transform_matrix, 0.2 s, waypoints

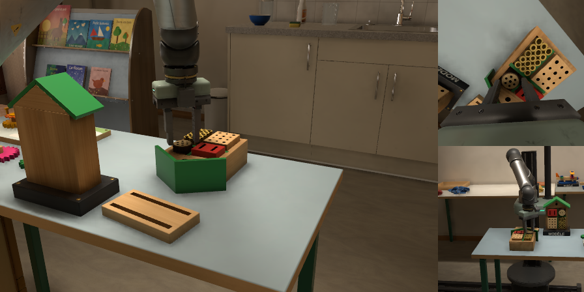R 638 67 85, 0 0 -100, 71 -70 0, 45. Camera -61 -354 376, 84 41 -36, 43 -90 0
matrix: 0.704 0.710 0.002 0.638 0.710 -0.704 0.000 0.067 0.001 0.001 -1.000 0.085; gripper: 0.045

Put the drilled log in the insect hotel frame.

matrix: 0.704 0.710 0.002 0.638 0.710 -0.704 0.001 0.067 0.002 0.001 -1.000 0.125; gripper: 0.085
